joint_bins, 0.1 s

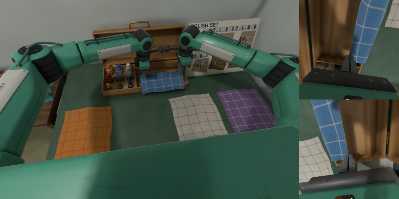R joints 68 44 -75 93 74 -90 -43, 625 -256 875, 0 0 -100, 100 -1 0, 3. L joints 81 8 -94 75 83 -83 -21, 624 -50 874, 0 1 -100, -100 -1 0, 2. Torso joints 637. Base. Head -8 58. Camera 125 -11 1413, 52 -7 -85, -14 -99 0

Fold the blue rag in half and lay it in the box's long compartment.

127 125 127 120 127 130 124 0 127 125 126 120 129 131 123 0 128 128 128 128 128 128
